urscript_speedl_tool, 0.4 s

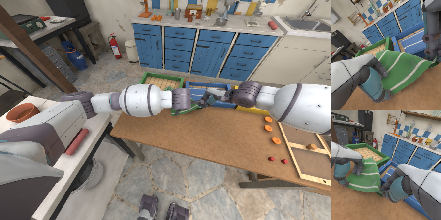R 232 533 415, -28 96 -3, -14 -1 99, 0, tips 20 55 152, 33 63 155, 6 60 154. L 66 572 420, 0 100 -1, 17 -1 -99, 46, tips 21 -24 154, 30 -91 155, 6 -91 154. Base. Head 15 54. Camera 596, 0 81 58, 100 0 0

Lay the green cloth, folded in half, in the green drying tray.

speedl(in_tool([0.000, 0.000, 0.000, 0.00, 0.00, 0.00]), a=5) # right
rq_move(255) # right
set_thumb([0.000, 0.000, 0.000]) # right
set_index([0.000, 0.000, 0.000]) # right
set_middle([0.000, 0.000, 0.000]) # right
speedl(in_tool([0.000, 0.000, 0.006, 0.00, 0.00, 0.00]), a=5) # left
rq_move(156) # left
set_thumb([0.000, 0.000, 0.000]) # left
set_index([0.000, 0.000, 0.000]) # left
set_middle([0.000, 0.000, 0.000]) # left
set_base([0.000, 0.000, 0.000])
set_head([0.00, 0.00])
